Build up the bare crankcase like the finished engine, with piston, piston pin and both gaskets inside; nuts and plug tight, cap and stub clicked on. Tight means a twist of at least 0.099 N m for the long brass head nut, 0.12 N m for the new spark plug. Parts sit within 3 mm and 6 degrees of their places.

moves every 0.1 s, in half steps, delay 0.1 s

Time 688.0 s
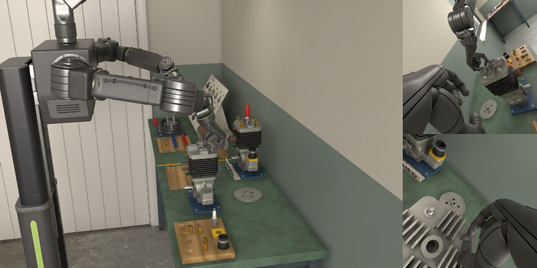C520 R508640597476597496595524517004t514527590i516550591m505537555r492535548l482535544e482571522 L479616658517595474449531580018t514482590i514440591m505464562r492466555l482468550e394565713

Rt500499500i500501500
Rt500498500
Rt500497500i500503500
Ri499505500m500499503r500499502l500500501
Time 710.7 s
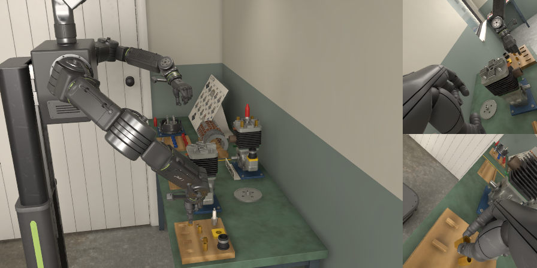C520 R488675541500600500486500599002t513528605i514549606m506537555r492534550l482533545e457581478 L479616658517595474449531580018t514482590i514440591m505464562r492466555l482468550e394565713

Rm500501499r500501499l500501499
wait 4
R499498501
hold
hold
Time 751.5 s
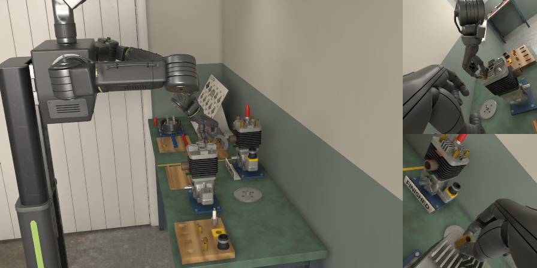C520 R504636613503600502594497534000t509530605i514549605m506537555r492534550l482533546e484558537 L479616658517595474449531580018t514482590i514440591m505464562r492466555l482468550e394565713

R499498496501546499500
R499498496501546499500
R497498497499544499500i503480491m500501499r499501499l500501499e496502544
R497498497499544499500e492488551
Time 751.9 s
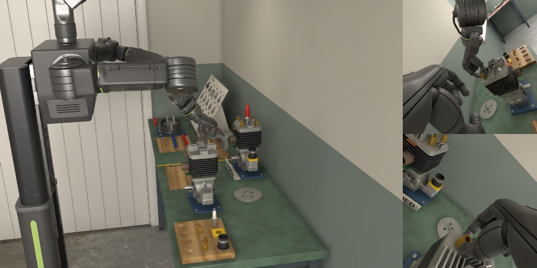C520 R505636613503600501600496507000t510530605i514549605m506537554r492534549l482533544e483561543 L479616658517595474449531580018t514482590i514440591m505464562r492466555l482468550e394565713

R499498499500544500500e490476558
R499498499500544500500t510525489i502479490r500501499l500501499e489476554
R499498499500540500500e489482548
R500498497500534500500t513525489r500501499e490488538
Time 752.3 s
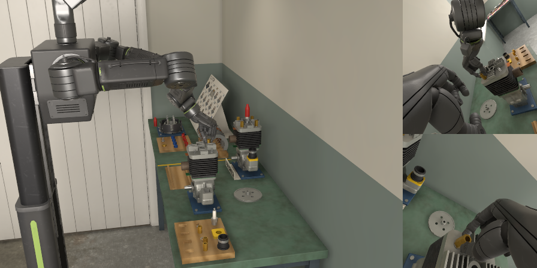C520 R504636613503600500598497480000t509530604i515549605m506538553r491535548l482534543e481557552 L479616658517595474449531580018t514482590i514440591m505464562r492466555l482468550e394565713

R499498496500528500500e492494531
R499498496500526500500e490490533
R499498496499526499500e489490534
R499498499500526500500t514526488i503480491e487486535
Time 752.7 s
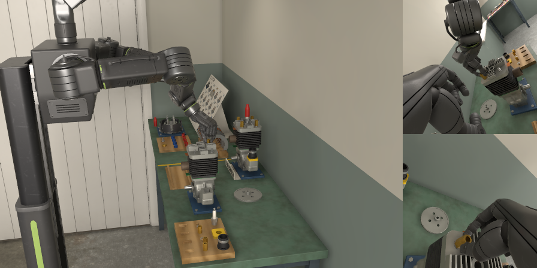C520 R505636613503600499593497464001t509530605i514549605m506538553r492536547l482535543e480555557 L479616658517595474449531580018t514482590i514440591m505464562r492466555l482468550e394565713

R500498497500526500500e487488533
R499498499500524500500e486486534
R500498500501524499500e486490534
R504498504500524500500e485490535
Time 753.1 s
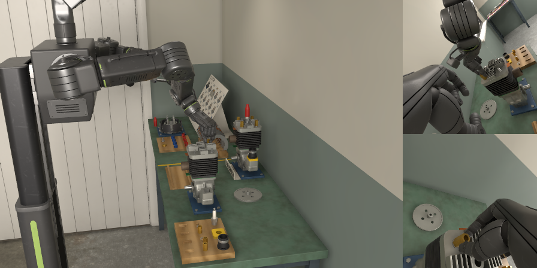C520 R504636612503600499586496449000t513531605i513548605m506538553r492536547l482535543e478552562 L479615657517595474449531580018t514482590i514440591m505464562r492466555l482468550e394565713

R504498504500524500500
R504498504500524500500e486494531
R504498504501526499500e486496528
R504498504501524499500e484494530
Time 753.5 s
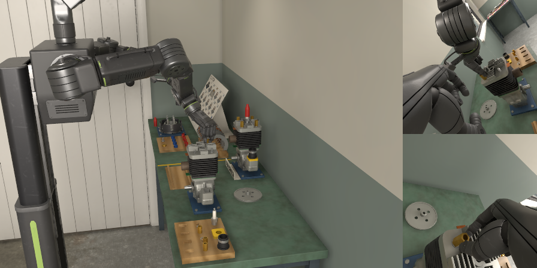C520 R504636612503600498578496438000t511531604i513548605m506538553r492536547l482535543e475551567 L479616658517595474449531580018t514482590i514440591m505464562r492466555l482468550e394565713

R504498504501518499500
hold
hold
hold
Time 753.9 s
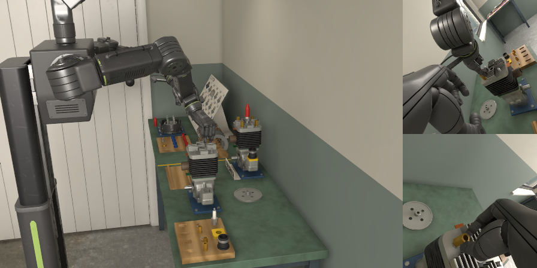C520 R504636613503600498572496430000t510532604i513548605m506538553r492536547l482535543e474551569 L479616658517595474449531580018t514482590i514440591m505464562r492466555l482468550e394565713

Rt515525488i504482491
Rt513521491i503484493
R503498503500488500500t506509497i501493497
R504496501500472500500t500499500i500500501e510496479
R504496501500460500500t500499500i500501500e515496465
R503494500500454500500t501498500i500501500e520502458
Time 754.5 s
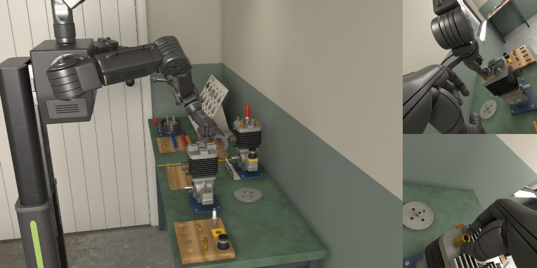C520 R504636613503600497578496437002t508529604i513550606m506538553r492536547l482535543e475550567 L479616658517595474449531580018t514482590i514440591m505464562r492466555l482468550e394565713

R499496499501466499500t502499500i500501499
R497496497501480499500t503497500i500504500
Rt504496500i500506500m500500503r500498502l501498502
R499498499t504495499m500500504r500498505l500498505
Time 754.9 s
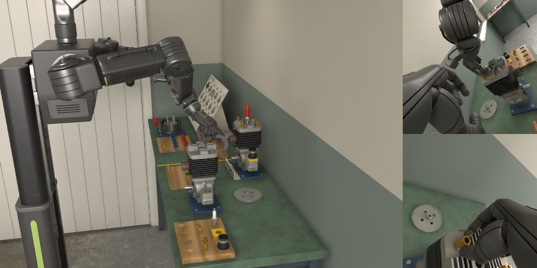C520 R505636613504600498588496452007t510526605i513553605m506538553r492536547l482535543e477550563 L479616658517595474449531580018t514482590i514440591m505464562r492466555l482468550e394565713

Rt503498500i500501500m500498507r500499504l500499503
Rm499499506r500500503l500500502
R497494497t500501500m500500502r500500502l501500501
R497488497m500500502e504504490
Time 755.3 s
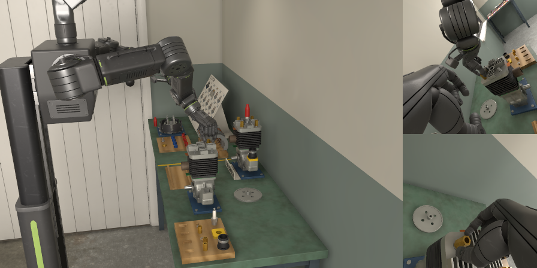C520 R505636613504600498588496453010t513523604i513555605m505536560r492534551l482533547e477550563 L479616658517595474449531580018t514482590i514440591m505464562r492466555l482468550e394565713

R496484499501486501500m500500502r500500502l500500501e511508475
R499484499501472501500l500500501e518518456
R497490497500458500500r500500502l500500501
R499494496500454500500l500500501
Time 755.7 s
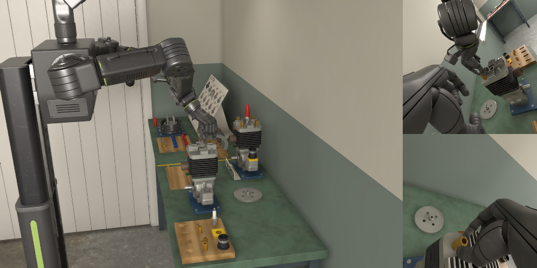C520 R504633613503600499592497462009t513524604i513555605m505536562r492534554l482533548e480551557 L479616658517595474449531580018t514482590i514440591m505464562r492466555l482468550e394565713

R497496497500452500500r500500502l500500501
R499498499500452500500l500500501
R499498499500452500500l501500501
R497500497500454500500
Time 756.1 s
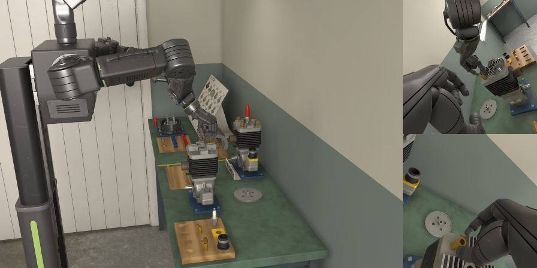C520 R504633613504600500599496489009t513524604i513555605m505536562r492534555l482533549e481549551 L479616658517595474449531580018t514482590i514440591m505464562r492466555l482468550e394565713

R499506496500466500500e508512466
R499514496
R497518497503494500500
R499516499
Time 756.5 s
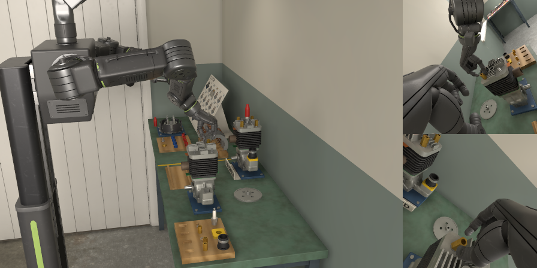C520 R505635613504600500600496508009t513524604i513555605m505536562r492534556l482533550e482551547 L479616658517595474449531580018t514482590i514440591m505464562r492466555l482468550e394565713

hold
R497504497500500500500
Ri499499500
Rt500503500i500496500
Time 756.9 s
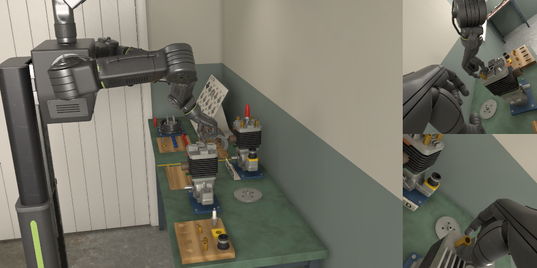C520 R504636613504600501600496508009t512524604i513555605m505536562r492534556l482533550e482552546 L479616658517595474449531580018t514482590i514440591m505464562r492466555l482468550e394565713

hold
Rt500503501i501495500
Rt500503500i500495500
Rt500504500i499500500
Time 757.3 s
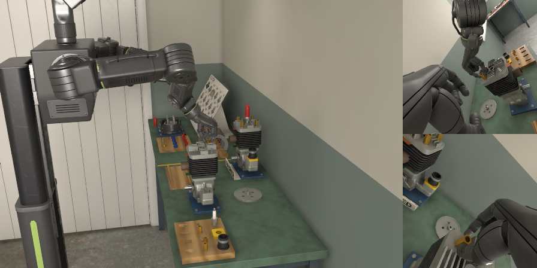C520 R504636613503600501600496508005t513527604i513551606m505536562r492534556l482533550e482552546 L479616658517595474449531580018t514482590i514440591m505464562r492466555l482468550e394565713

Rt500502500i500499500
Rt501508498i502491497r500500499
Rt501516494i503482493m500500497r500500497l500500498
R499498499t502523490i504476488
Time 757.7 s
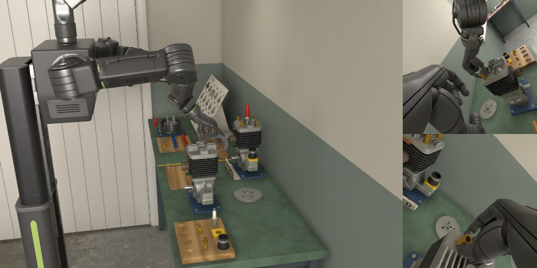C520 R504636613504600501600496508001t513529604i513549605m505536561r492534554l482533549e482552546 L479616658517595474449531580018t514482590i514440591m505464562r492466555l482468550e394565713

hold
R499498499500510500500m500500497r500500498l501500498
R499498499500522500500i504477489r500500498
R499498499500532500500t503522490m500500497r500500498l501500498
R499496499500536500500
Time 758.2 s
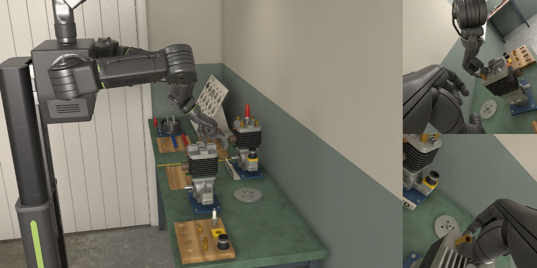C520 R505636613503600500600497501001t512529604i514549605m505537558r492534552l483533546e482554549 L479616658517595474449531580018t514482590i514440591m505464562r492466555l482468550e394565713

R497498497500536500500m500500497r500500498l500500498e494508528
R497498497500536500500
R497498497500534500500e492502534
R497496497500530500500t507523491i504478490m500501498r500501498l500501499
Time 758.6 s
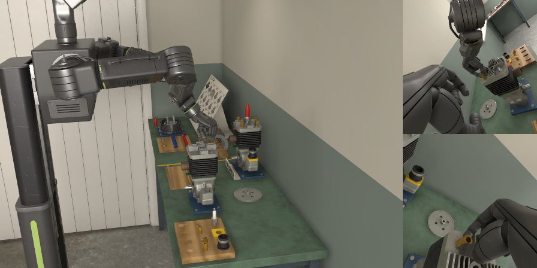C520 R505636614503600500598497479001t509529604i513548605m505537555r492533550l483533544e481555553 L479616658517595474449531580018t514482590i514440591m505464562r492466555l482468550e394565713

R497496497501526499500
R496496496501524499500e493500527
R496498496500524500500e492496528
R497498497499526499500t509523490r499501499l500501499e487486533
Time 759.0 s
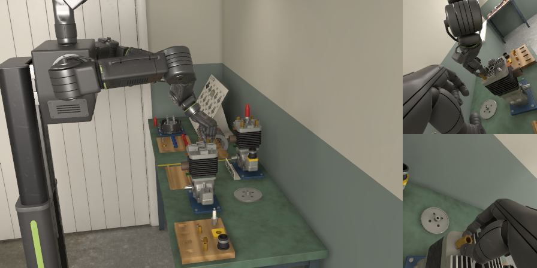C520 R505636614504600500593497464001t509530604i515548605m505538553r492534548l482534544e480554557 L479616658517595474449531580018t514482590i514440591m505464562r492466555l482468550e394565713

R497498497499526499500e486488537
R497498497500526500500t511523490e486488534
R497498497500524500500e486490531
R496498496500524500500e487494530
